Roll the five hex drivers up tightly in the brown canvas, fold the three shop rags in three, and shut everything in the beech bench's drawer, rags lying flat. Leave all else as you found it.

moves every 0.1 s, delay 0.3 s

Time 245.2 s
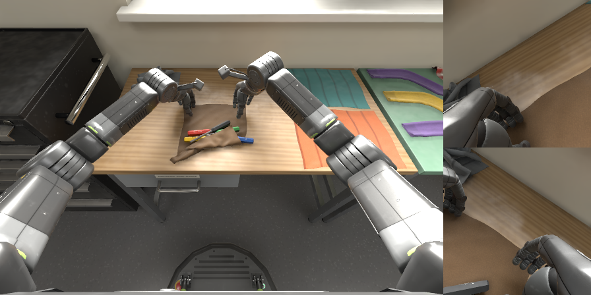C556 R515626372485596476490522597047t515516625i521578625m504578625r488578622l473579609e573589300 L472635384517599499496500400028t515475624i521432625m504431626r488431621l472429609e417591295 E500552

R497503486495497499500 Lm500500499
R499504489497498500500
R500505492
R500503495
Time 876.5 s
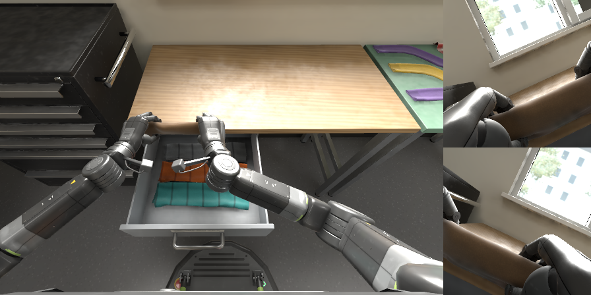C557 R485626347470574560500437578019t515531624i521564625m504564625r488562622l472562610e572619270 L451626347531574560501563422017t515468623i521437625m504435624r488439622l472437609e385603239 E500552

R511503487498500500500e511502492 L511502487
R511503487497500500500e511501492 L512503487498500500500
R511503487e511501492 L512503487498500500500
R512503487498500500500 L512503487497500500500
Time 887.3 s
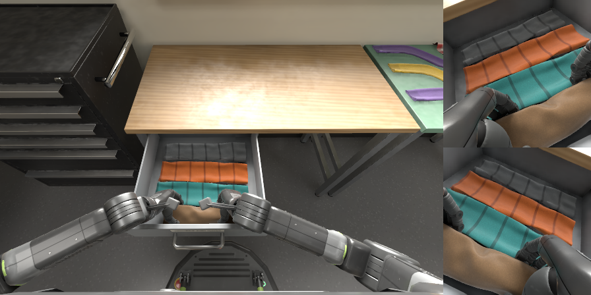C557 R501661290471592474500528596043t515518624i521576625m504576625r487576622l472578609e588623251 L467661290531591474500472404043t514482624i521424625m504424626r488423621l472421610e385604237 E500552

Rm500502500
Rt501498500i500502500m500502500r500502500l500502500 L501499500t500502500i500498500m500498500r500498500l500499499
R501497500t501498500i500502500r500503500 L501497500t500503500i500498500m500498500r500497500l500498499
R501495501t500498500i500502500m500502500l500502500 L501495501r500498500l500498500
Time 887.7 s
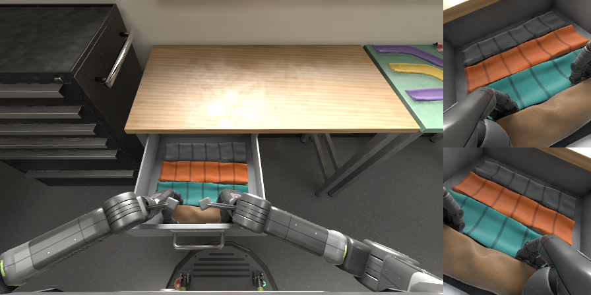C557 R501661290471592474500528596051t514514624i521579625m504580625r487580622l472582609e588623251 L467661290531591474500472404050t515485624i521420625m504420626r488420621l472418610e385603237 E500552

R501493502t500497500i500503500m500503500r500503500l500503500 L500493502t500503500i500497500m500497500r500497500l500498500
R500491502m500502500 L500491502r500498500l500498500
R500489502t500496500i500504500m500503500r500504500l501503500 L501489502t500504500i500496500m500496500r500496500l500497500
R500487503l501501500 L501487503
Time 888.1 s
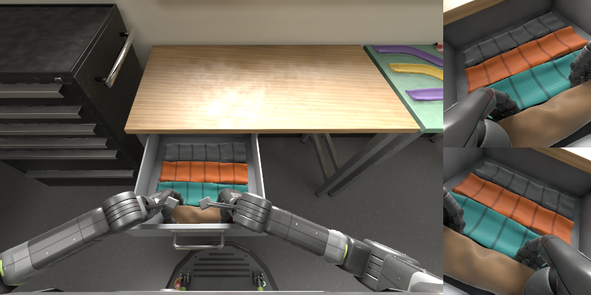C557 R501659290470592474500528596056t515512624i521582625m504582625r487583622l472585609e588623251 L467659290531591474500472404055t515488624i521418625m504418626r488417621l472415609e384603237 E500552

R500485504m500502500l500501500 L501485504l500498500
R501483504 L500483505
R501481505 L500481505
R501482505 L501481504
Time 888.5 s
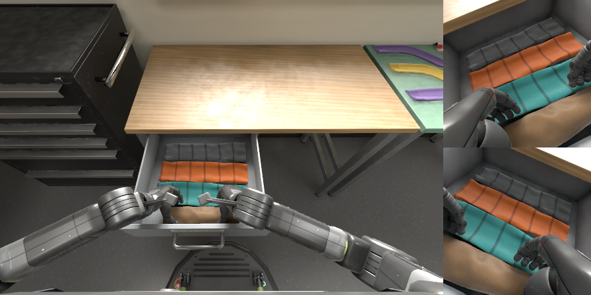C557 R500654291470592474500528596063t515508624i521586625m504585625r487586622l473588609e587622253 L467654291531591474500472404062t515492624i521414625m504414626r487414621l472412609e384602239 E500552

R500488503 L501488503
L501495502
hold
hold
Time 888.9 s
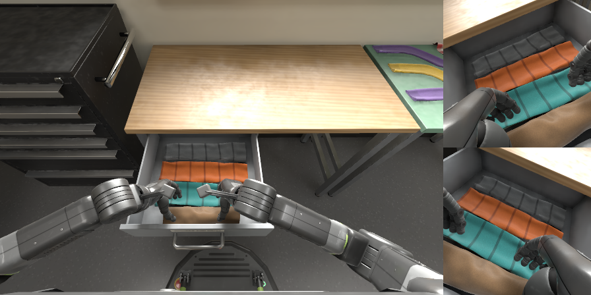C557 R501648293470592474500528596063t515508624i521586625m504586625r487587622l472588609e586622256 L467647293531591474500472404063t515492624i521414625m504414626r487413621l472411609e383601241 E500552

R502497502501500500500 L501496501501500500500t500497500i500503500m500503500r500503500l500504500
R502493503502500499500 L501493503502500501500t500495500i500505500m500505500r500505500l500506500
R504486505503499498500e500496511 L500487506503500503500t500495500m500505500r500505500l500505500
R505481507504499498500e500495514 L501483508504501503500i500501500m500501500r500504500e501498511
R507479509505499498500 L501480509506501504500t500487499i499506500m500503499
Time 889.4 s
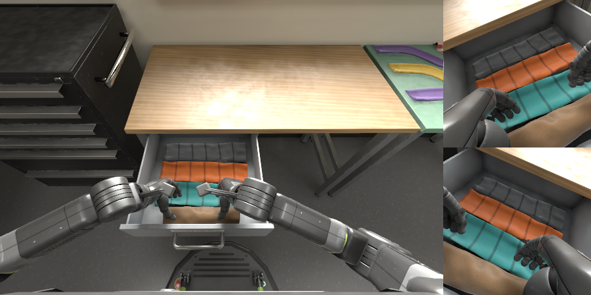C557 R501646293471592475500527596063t515508624i521586625m504586625r487587622l472588609e586622257 L467646293531592474500473404060t515491624i521416625m504416626r487415621l472414609e383601242 E500552

R509478509505499497500 L500480509506501504500t500497500i500505500m500504500r500504500l500503500
R516480510506499497500 L501482510507501504500t500496500i500505500m500505500r500505500l500505500
R524483511506499497500 L501485512507500504500t500497500i500505500m500505500r500505500l500505500
R531487512505500497500 L501488513508500504500t500497500i500505500m500505500r500505500l500505500
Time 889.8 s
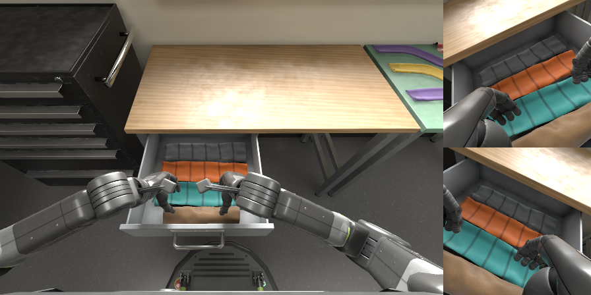C557 R503639296474594480500521598063t515508624i521586625m504586625r487587622l472588609e586619262 L466639296526595481500480402045t515481624i521422626m504420625r488420621l472418609e384601246 E500552

R534489512505500497500 L501490513509501505500t500498500i500502500m500501500r500504500l500504500
R536490512505499497500 L501492513509501505500t501488498i500507499m500504499
R537489512505499497500e534479495 L501492513508500504500t500499500i500502500m500501500
R536489512505500497500e534478494 L500492513508500504500t500492498i500505499m500504499
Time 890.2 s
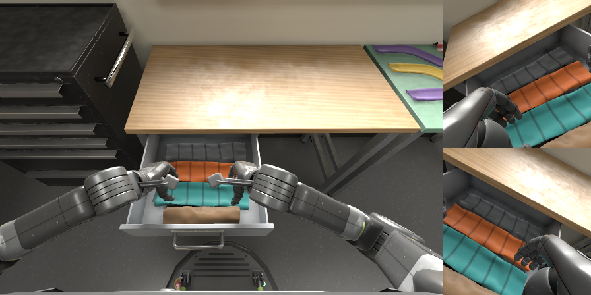C557 R514632301479597488500513599063t515508624i521586625m504586625r487587622l472588609e595614263 L466634302521597491501491400036t515479624i521428625m504427625r488427621l472424609e386602249 E500552

R536489512505500497500e532477491 L500491513509500505500t499505501i500497500m500500501
R536490512505500496500e531476488 L500492513509499505500
R535490512505500497500 L501492513509499504500
R534490511505500497500 L500492513508500504500
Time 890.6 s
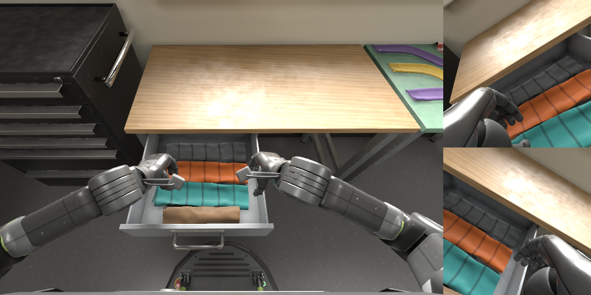C557 R529628307483598495500505600063t515508624i521586625m504586625r487587622l472588609e610605260 L466630308514599504500504400026t515472623i521432625m504429625r488428621l472426609e388603252 E500552

R531491510504500497500 L500493512508500504500
R523493508503500498500 L500494509506499503500
R515495506502501499500 L500496505504499502500
R507497503
